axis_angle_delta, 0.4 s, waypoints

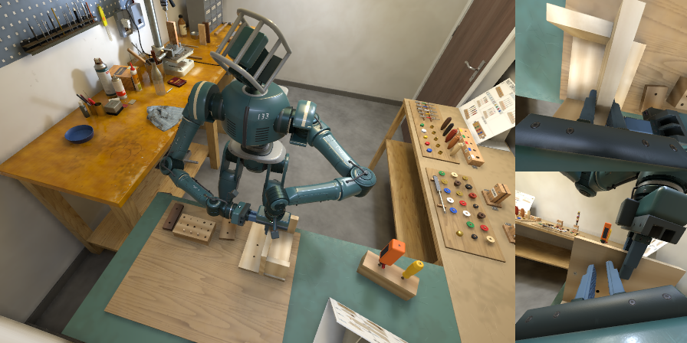R 388 158 141, -2 100 1, 86 1 51, 20. L 435 191 141, 1 0 -100, 1 -100 0, 18. Base. Camera 904 226 978, -66 -14 -74, -27 96 5

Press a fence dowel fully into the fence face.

right position: -0.1 0.1 0.1; rotation: -0.34 0.29 0.90 0.8; gripper: 2.0
left position: -0.1 -0.6 -0.3; rotation: 0.10 0.07 0.99 1.1; gripper: 0.0
base: 0.0 0.0 0.0
